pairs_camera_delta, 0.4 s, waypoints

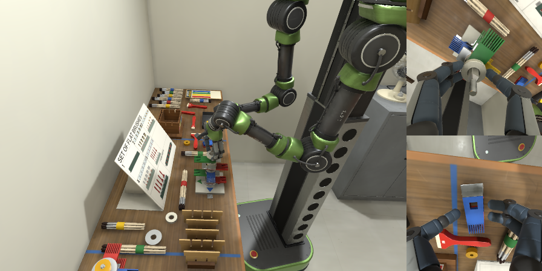R 70 32 1299, -4 81 59, 19 58 -79, 44, tips 0 -31 129, 12 30 131, -12 30 131. L 36 73 965, -3 81 59, -49 -53 70, 38, tips 0 29 145, 12 -27 147, -12 -27 146. Base. Camera 808, 4 -81 -59

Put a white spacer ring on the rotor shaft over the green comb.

R: position x=+0 y=+10 z=+7 rotation rx=-0.1 ry=+0.0 rz=+0.0 grip=-1 thumb thumb_x=+0 thumb_y=+1 thumb_z=+0 index index_x=+0 index_y=+0 index_z=+0 middle middle_x=+0 middle_y=+0 middle_z=+0 | L: position x=-1 y=+10 z=+8 rotation rx=+0.0 ry=-0.1 rz=+0.1 grip=+2 thumb thumb_x=+0 thumb_y=+2 thumb_z=+0 index index_x=+0 index_y=-2 index_z=+0 middle middle_x=+0 middle_y=-2 middle_z=+0 | base forward=+0 left=+0 turn_left=+0.0
